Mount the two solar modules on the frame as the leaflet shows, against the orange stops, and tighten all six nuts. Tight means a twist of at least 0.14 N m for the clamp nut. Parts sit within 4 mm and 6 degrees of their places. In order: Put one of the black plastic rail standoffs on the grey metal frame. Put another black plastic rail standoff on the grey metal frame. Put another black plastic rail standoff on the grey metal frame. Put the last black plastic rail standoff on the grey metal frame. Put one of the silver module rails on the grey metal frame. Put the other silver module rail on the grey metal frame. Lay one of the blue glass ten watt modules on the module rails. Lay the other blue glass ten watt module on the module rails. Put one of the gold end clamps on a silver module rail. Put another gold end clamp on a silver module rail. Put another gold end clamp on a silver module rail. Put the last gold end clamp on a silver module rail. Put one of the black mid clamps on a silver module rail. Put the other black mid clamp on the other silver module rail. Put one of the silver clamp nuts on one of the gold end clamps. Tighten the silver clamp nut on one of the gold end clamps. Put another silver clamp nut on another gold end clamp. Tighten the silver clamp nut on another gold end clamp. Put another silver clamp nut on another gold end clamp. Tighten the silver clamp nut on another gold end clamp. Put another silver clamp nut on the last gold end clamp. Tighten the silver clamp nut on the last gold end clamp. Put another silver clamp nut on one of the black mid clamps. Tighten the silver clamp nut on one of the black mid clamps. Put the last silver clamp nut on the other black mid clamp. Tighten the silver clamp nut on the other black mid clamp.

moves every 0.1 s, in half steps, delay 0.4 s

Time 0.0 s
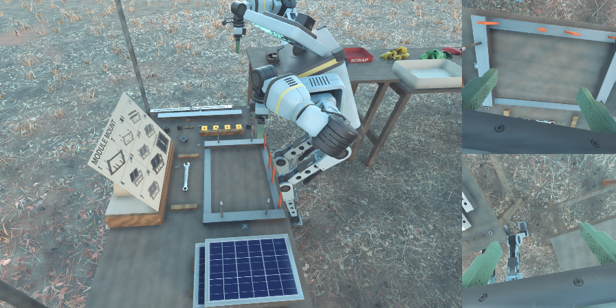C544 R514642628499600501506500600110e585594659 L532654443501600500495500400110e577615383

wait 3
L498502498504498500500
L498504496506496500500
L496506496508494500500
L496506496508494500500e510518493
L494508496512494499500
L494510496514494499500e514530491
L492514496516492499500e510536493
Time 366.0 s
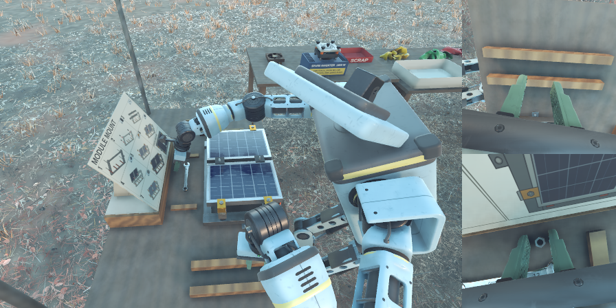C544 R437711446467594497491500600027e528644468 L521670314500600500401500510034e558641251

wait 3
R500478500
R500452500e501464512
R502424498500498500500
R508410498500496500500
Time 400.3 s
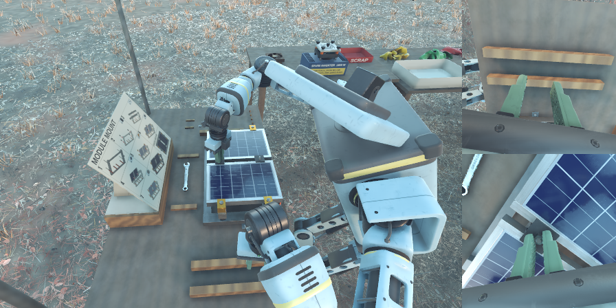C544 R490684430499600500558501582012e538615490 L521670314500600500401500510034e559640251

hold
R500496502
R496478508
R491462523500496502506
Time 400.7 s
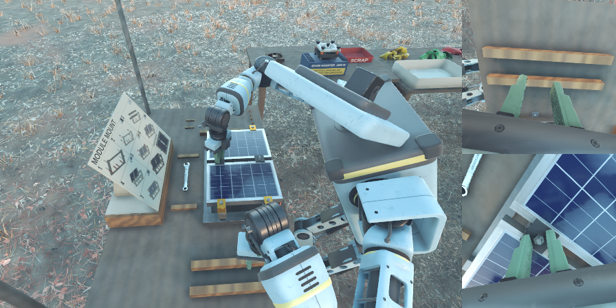C544 R490684430499600500558501581021e538615490 L521670314500600500401500510034e559640251

R481470557502490506500
R473490590504486508500e529496544
R468500606505482510500e533502550
R466500608505482510500e537506552
R466500608505482510500e535512548
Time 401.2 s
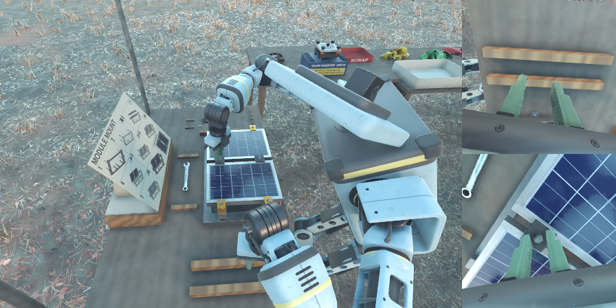C544 R490679432498600500557501582026e539614491 L521670314500600500401500510034e559640251

R466498606505482510500e533512542
R466500608505482510500e532510538
R466502606505482510500
R464500606505482510500
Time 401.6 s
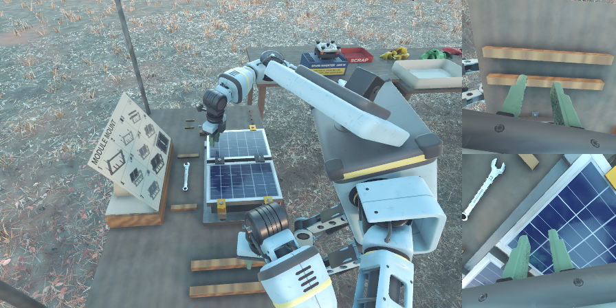C544 R483678453492600502547502588027e546614501 L521670314500600500401500510034e559640251

R466500604505482510500
R466498606505482512500
R468504604505484510500e517510515
R466514604505484510500
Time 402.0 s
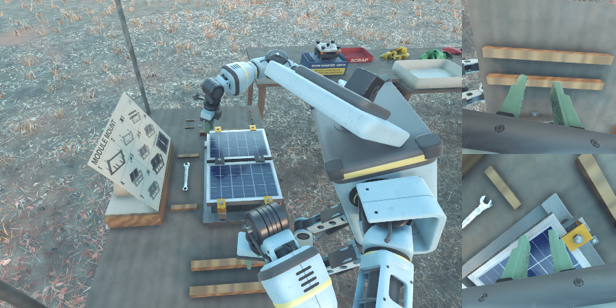C544 R476678476484599504535502594027e552617510 L521670314500600500401500510034e559640251

R468528598503482510500
R471550590503484510500
R475568580502488508500
R478576567502488508500
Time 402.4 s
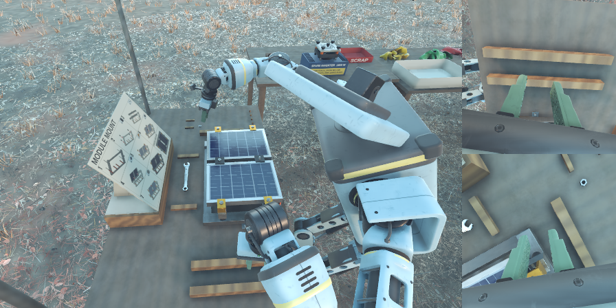C544 R469678499477597504522501597027e556620514 L521670314500600500401500510034e559640251

R481576555500490508500
R488562535500494504500
R493542516
R496520502
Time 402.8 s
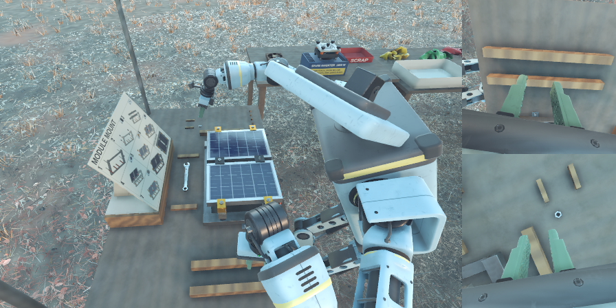C544 R463688519470595503511501599027e555628515 L521670314500600500401500510034e559640251

hold
hold
hold
R498518502502500502500 Le494510502
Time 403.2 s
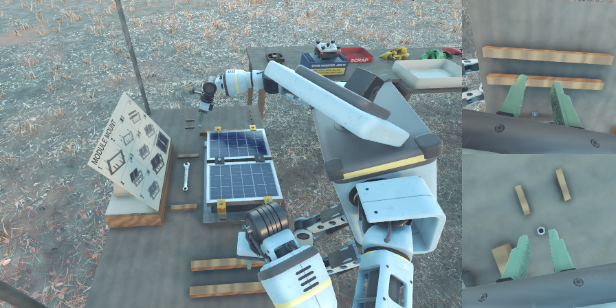C544 R460701527467595501506501600027e552637512 L521670314500600500401500510034e558640251

R494534504502502502500
R494538504
R490526501
R494526500
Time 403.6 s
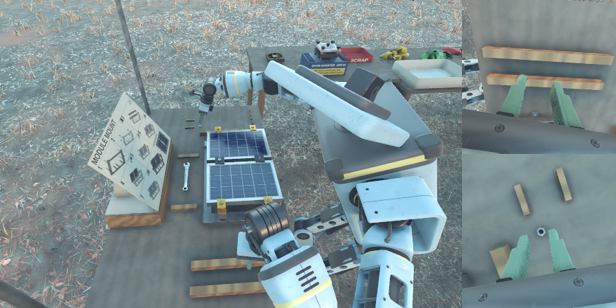C544 R460702527467594501506501600027e552637512 L521670314500600500401500510034e558640251

R494520498
R496512500
hold
hold
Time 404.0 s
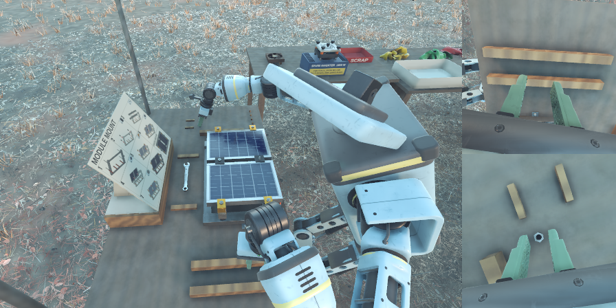C544 R458709528467594502507500600027e551642511 L521670314500600500401500510034e558641251

R500500500500500500473
hold
hold
hold
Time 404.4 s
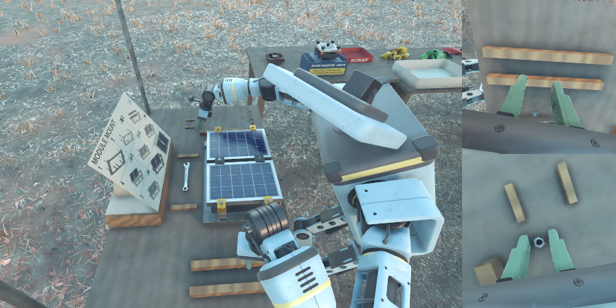C544 R457711528466594502507500600027e549644509 L521670314500600500401500510034e558641251

hold
hold
hold
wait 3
R500474500
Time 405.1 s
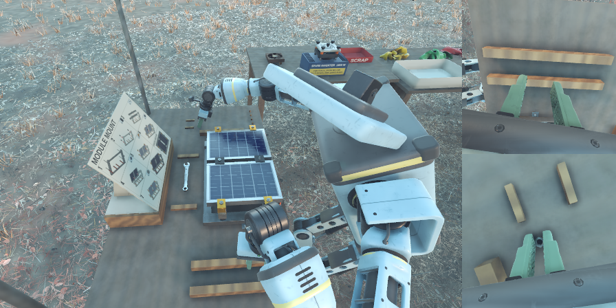C544 R457711528466594502507500600012e549644509 L521670314500600500401500510034e558641251

R502444498
R507416490500494500500
R519406475500486500500e530444530
R530402460500480500500
R539412450500476498500
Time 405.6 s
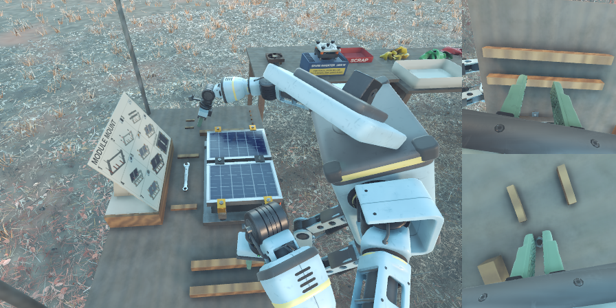C544 R457708528466594503507500600012e549643509 L521670314500600500401500510034e558641251

R545432441498472498500
R548448435498468498500
R552466431498464498500
R554478429500462500500
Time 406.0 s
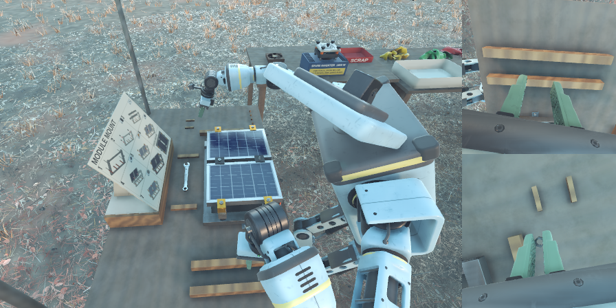C544 R462688521466594499496499600012e556632516 L521670314500600500401500510034e558641251

R556488427500462500500
R556494425498462498500e531494516 Le500498500
R558496424498462498500
R558498424498462498500
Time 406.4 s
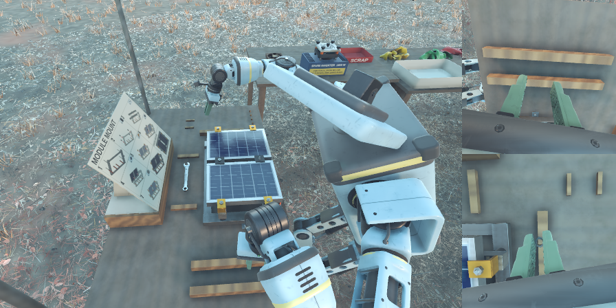C544 R473678507468594491472499596012e566627522 L521670314500600500401500510034e558641251

R558496426500462500500
R560496426500462500500
R558496426498462498500
R558496426498462498500
